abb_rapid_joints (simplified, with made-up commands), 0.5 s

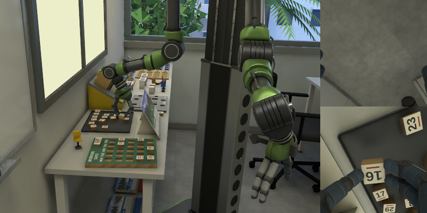R joints 55 -11 84 1 -110 2, 215 -407 87, 3 -6 -100, 54 -84 7, 25, tips 0 -21 145, 12 21 147, -12 21 146. L joints 41 32 53 -28 -115 -46, 442 594 234, 0 0 -100, -100 0 0, 126, tips 0 75 145, 12 -74 147, -12 -74 147. Torso joints 840. Base. Camera 1198 956 720, -64 -69 -33, -74 67 3
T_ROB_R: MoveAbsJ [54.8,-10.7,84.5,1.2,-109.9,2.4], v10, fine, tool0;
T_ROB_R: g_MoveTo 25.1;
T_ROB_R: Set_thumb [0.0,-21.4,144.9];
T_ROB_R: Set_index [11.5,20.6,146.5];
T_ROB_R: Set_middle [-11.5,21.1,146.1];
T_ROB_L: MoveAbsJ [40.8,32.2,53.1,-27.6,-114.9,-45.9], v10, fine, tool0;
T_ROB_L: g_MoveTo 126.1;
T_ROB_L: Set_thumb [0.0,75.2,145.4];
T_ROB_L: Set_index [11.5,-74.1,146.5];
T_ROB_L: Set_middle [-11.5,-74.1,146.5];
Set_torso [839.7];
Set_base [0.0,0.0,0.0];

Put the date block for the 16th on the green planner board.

T_ROB_R: MoveAbsJ [13.8,-11.7,85.4,-6.3,-109.7,-9.1], v400, fine, tool0;
T_ROB_R: g_MoveTo 10.2;
T_ROB_R: Set_thumb [0.0,-10.9,141.8];
T_ROB_R: Set_index [11.5,12.0,144.1];
T_ROB_R: Set_middle [-11.5,13.5,143.8];
T_ROB_L: MoveAbsJ [40.8,32.2,53.0,-27.6,-114.9,-45.9], v10, fine, tool0;
